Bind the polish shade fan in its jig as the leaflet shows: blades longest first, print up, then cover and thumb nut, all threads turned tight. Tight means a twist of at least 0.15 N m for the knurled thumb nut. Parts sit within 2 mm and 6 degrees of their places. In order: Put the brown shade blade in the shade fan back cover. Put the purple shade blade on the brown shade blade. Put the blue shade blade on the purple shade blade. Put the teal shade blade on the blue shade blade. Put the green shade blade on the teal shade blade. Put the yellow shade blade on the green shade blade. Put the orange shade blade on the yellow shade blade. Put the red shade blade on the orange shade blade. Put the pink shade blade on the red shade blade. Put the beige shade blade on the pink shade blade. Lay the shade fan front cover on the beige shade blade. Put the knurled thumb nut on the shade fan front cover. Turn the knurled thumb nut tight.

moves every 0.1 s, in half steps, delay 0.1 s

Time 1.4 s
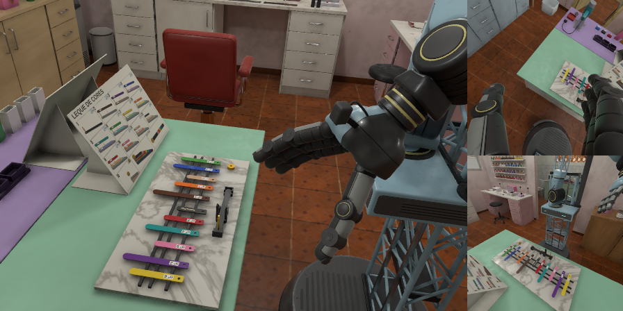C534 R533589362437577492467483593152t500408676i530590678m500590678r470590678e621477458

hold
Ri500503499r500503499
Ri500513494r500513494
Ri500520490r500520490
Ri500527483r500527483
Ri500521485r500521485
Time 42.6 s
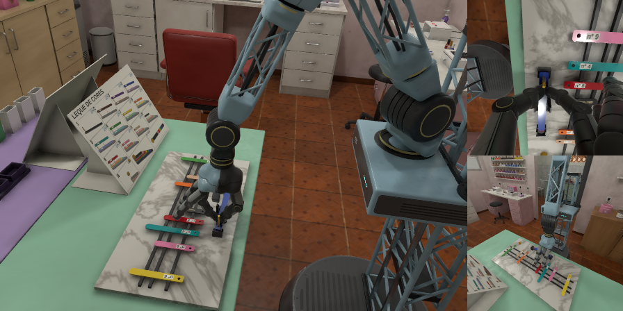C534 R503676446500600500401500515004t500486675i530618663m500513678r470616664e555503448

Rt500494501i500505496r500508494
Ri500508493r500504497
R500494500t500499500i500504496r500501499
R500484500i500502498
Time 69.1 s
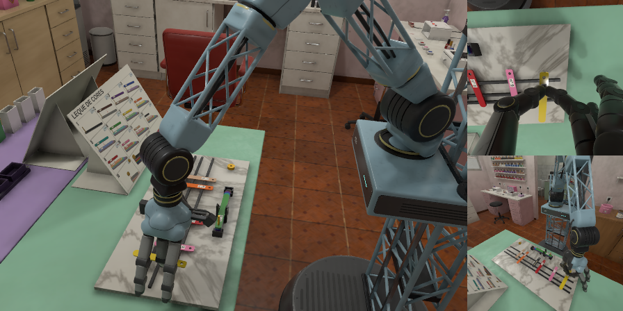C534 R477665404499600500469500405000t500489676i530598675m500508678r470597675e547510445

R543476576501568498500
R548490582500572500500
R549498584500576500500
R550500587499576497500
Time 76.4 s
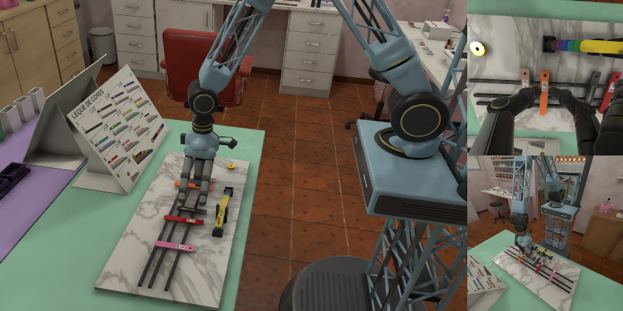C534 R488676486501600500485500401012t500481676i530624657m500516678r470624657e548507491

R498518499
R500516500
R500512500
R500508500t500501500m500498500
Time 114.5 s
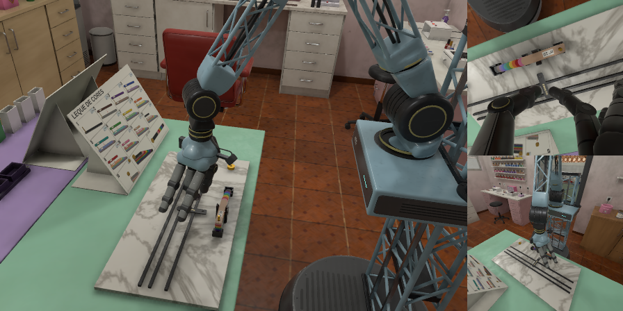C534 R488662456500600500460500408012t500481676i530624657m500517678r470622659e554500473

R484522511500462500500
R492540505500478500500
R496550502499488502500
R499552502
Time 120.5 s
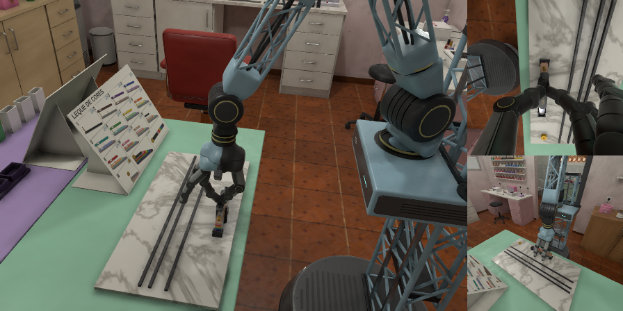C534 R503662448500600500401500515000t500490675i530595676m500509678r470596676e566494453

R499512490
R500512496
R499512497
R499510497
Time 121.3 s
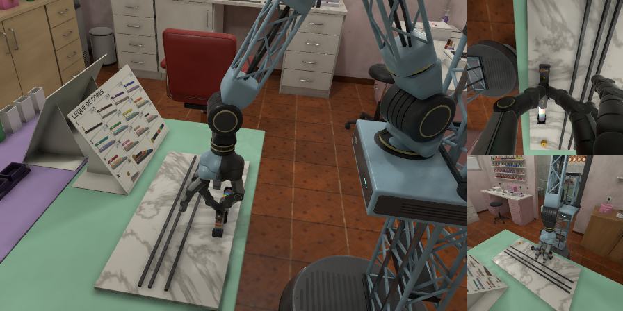C534 R503666446500600500401500515000t500490675i530595676m500509678r470596676e562497451

R500516500t500517492r500499500
R501512503t500511494i500508497m500480489r500507496
Rt500500498i500517491m500496496r500517490
Rt500493500i500521487m500507500r500517490
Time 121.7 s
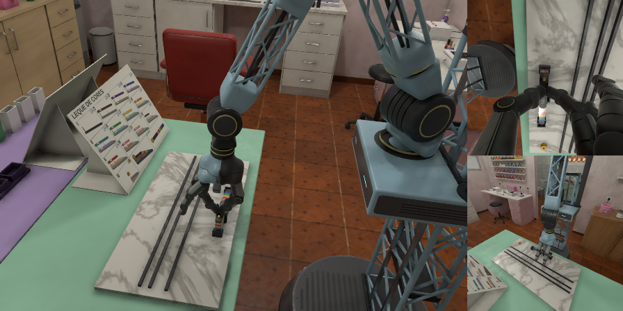C534 R503669446500600500401500515000t500489675i530600674m500508678r470600674e560498451

R500502500t500492501i500516489m500508501r500516489
Ri500514489r500514489
Rr500511491
hold
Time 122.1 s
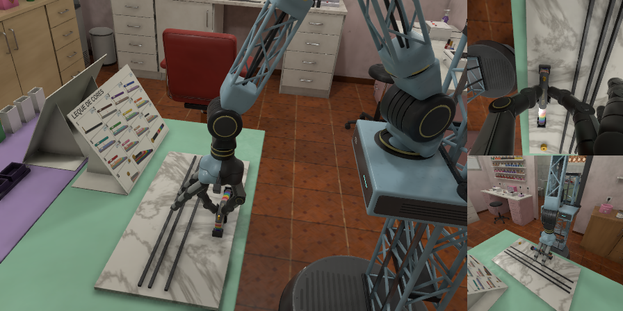C534 R503669446500600500401500515009t500483676i530619661m500515678r470618662e560499451

Rm500501500
Ri500501499
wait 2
R500488500
R502476501
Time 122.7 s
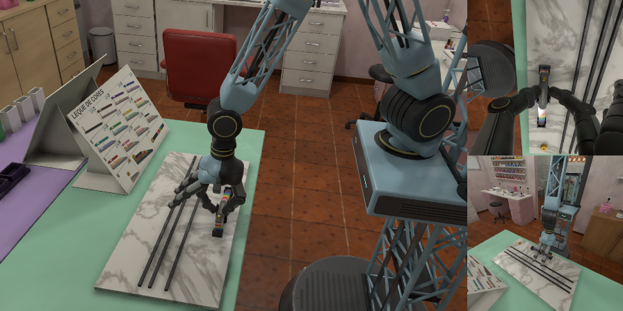C534 R503669446500600500401500515012t500481676i530624657m500516678r470624657e560498451

R502466508500498500500
R504468524500494500500t500498500m500502500
R505478553500486500500t500495500m500505500e516484531
R509492583500478500500t500492500m500509500e505490545
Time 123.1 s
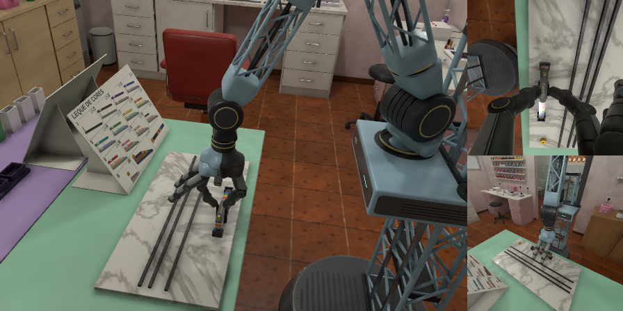C534 R503663447500600500401500513013t500481676i530624657m500517678r470624657e564495453

R512498606500470500500t500491500m500509500
R513500616501468498500t500493500
R515500620501466498500
R514500617500468500500
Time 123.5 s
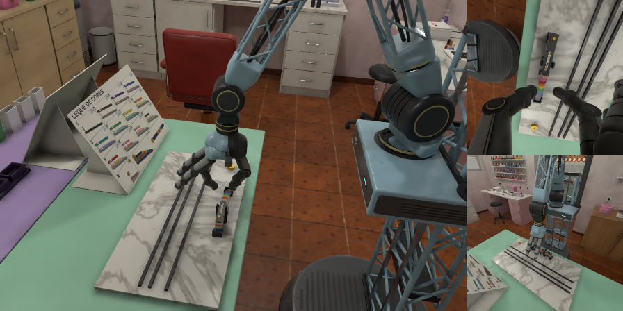C534 R506662470500600500400500491032t500472676i530624657m500527678r470624657e565493468

R514500617502468501500
R515500620502468501500e504500559
R516500623501466498500e500504545
R514504622501466498500e495506539
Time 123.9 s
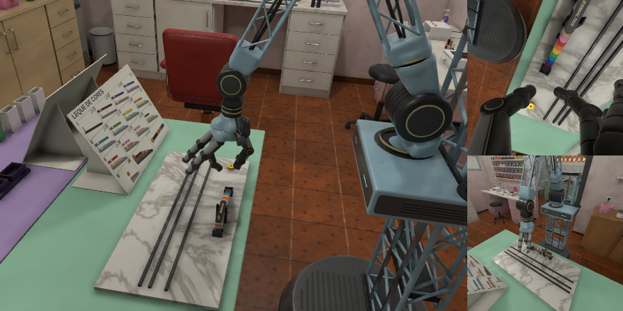C534 R509662494500600499405499468033t500470676i530624657m500527678r470624657e566493482

R513512609503470499500e490512546
R510526586502476501500e481516549
R507544554502484501500e469526542
R502554527
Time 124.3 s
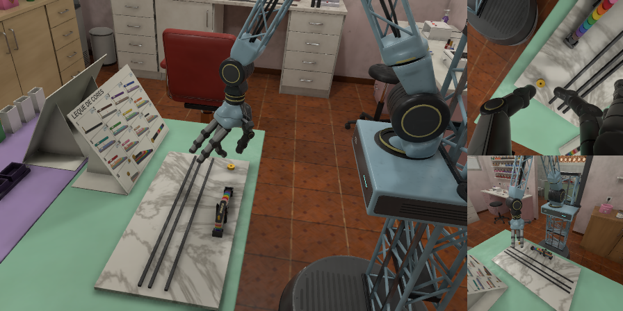C534 R511665512500600499413500451033t500470676i530624657m500527678r470624657e564495489

R500552507
R500540500
R501524498500500500500
hold
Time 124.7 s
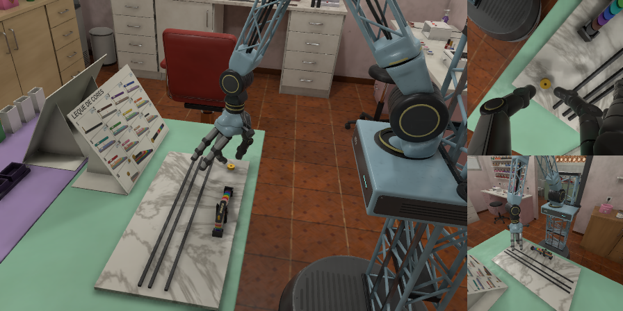C534 R511676516500600500414500449033t500470676i530624657m500527678r470624657e556501495

R500502500
hold
hold
hold
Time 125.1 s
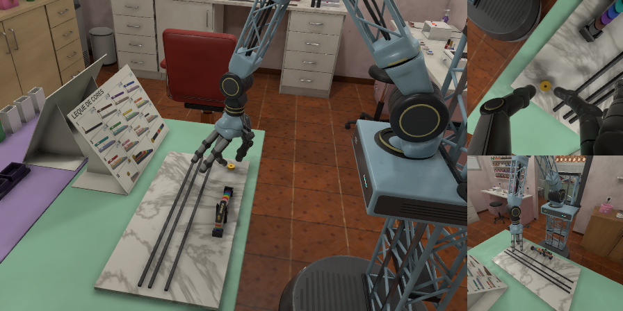C534 R511676516500600500414500449033t500470676i530624657m500527678r470624657e556502495

R500504500500506500500
R500510500500512500500
R499514497500516500500
R499516497500516500500
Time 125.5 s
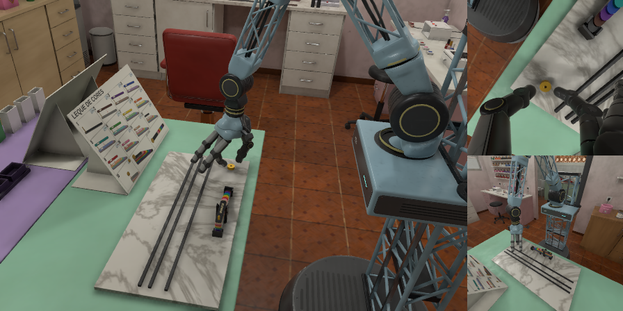C534 R511678516500600500411500455033t500470676i530624657m500527678r470624657e554503495

R501516498500512500500
R500516500500508500500
R500512500
R500510500t500502500m500498500
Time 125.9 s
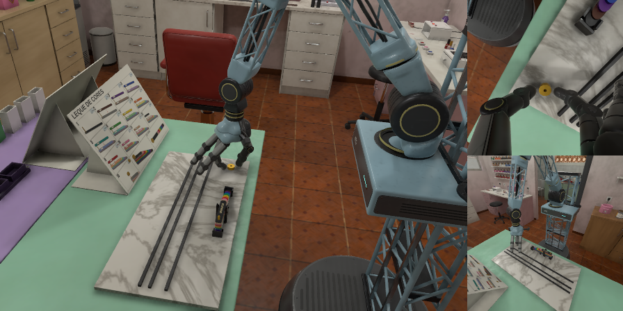C534 R511681515500600500408500461033t500470676i530624657m500527678r470624657e552505495

Rt500505500m500495500
R500504500t500505500
Rt500505500m500495500
Rt500506500m500495500
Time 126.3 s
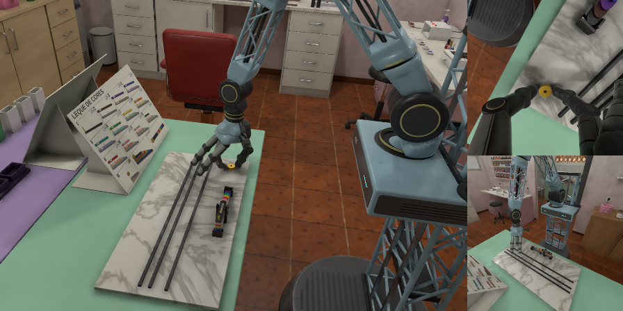C534 R512681515500600500408500461027t500473676i530624657m500523678r470624657e551505495

Rm500495500
Rt500502499m500499499
Rt500505498i500498502m500493497r500498502
Rt500509497i500494505m500487495r500495505
Rt500512496i500493506m500484494r500493506
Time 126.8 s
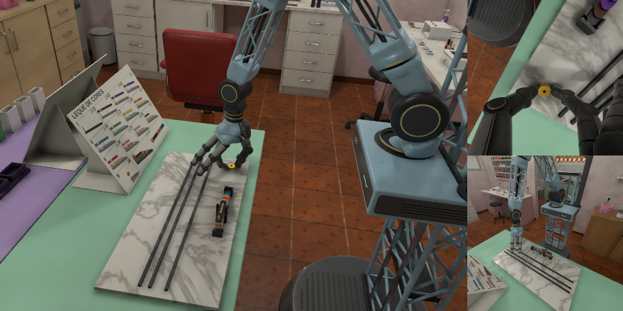C534 R512682515501600500408501461022t500475676i530623658m500520678r470624658e551505494

Ri500492506r500492506
R500502500i500492506m500486495r500492506
R500496500i500492506r500492506
R500486500i500492505r500492505
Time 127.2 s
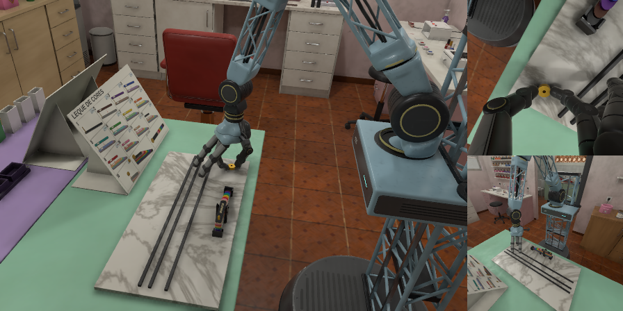C534 R512682515501600500408500460021t500475676i530614666m500519677r470614665e551505495

R499468497i500492505r500492505
R499446494i500492505r500492505
R497432479500498500500i500492505r500492505
R493428454500494500500i500491504r500492504
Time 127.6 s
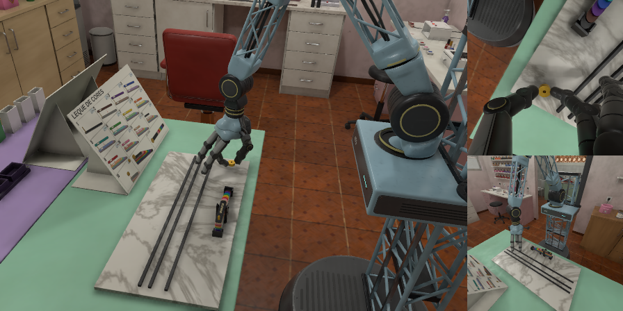C534 R511676515500600500408500461021t500476676i530605671m500520678r470605671e555501493

R488438420500490500500
R483456391500486500500i500495502r500496501
R480476370500484500500r500497501
R476492356500482500500
